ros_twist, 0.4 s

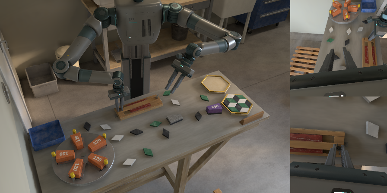R 465 -191 906, 0 0 -100, 22 -98 0, 17. L 611 96 1162, 33 -56 -76, -86 -52 1, 32. Base. Camera 1793 -266 2235, -72 13 -68, 17 99 1

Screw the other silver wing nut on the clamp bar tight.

right_twist: {linear: {x: 0.000, y: 0.001, z: 0.004}, angular: {x: 0.00, y: 0.00, z: 0.01}}
right_gripper: {position: 0.032}
left_twist: {linear: {x: 0.000, y: 0.001, z: 0.000}, angular: {x: 0.00, y: 0.00, z: 0.00}}
left_gripper: {position: 0.032}
cmd_vel: {linear: {x: 0.000, y: 0.000}, angular: {z: 0.000}}
